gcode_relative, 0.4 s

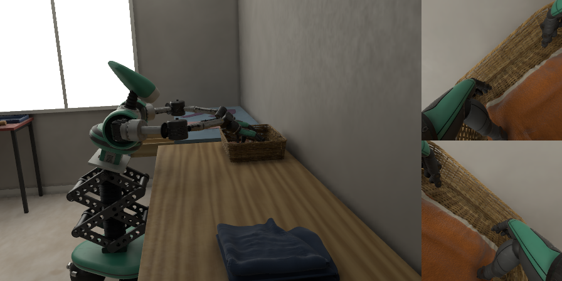R 771 -85 826, 24 0 -97, 97 5 24, 91, tips 15 -4 124, 21 101 126, 4 103 125, -13 104 122, -27 100 105. L 769 129 825, 24 0 -97, -97 4 -24, 96, tips 15 10 124, 21 -103 125, 4 -103 125, -13 -103 122, -27 -100 105. Base. Camera 439 -2140 1393, 5 97 -24, 100 -6 -4

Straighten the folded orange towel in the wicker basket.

T1 G91 G1 X-3.6 Y-0.4 Z0.7 A0.0 B0.0 C0.0 S92.7
T1 M100 (thumb) 1.0 -0.2 0.3
T2 G91 G1 X-4.3 Y0.0 Z-0.1
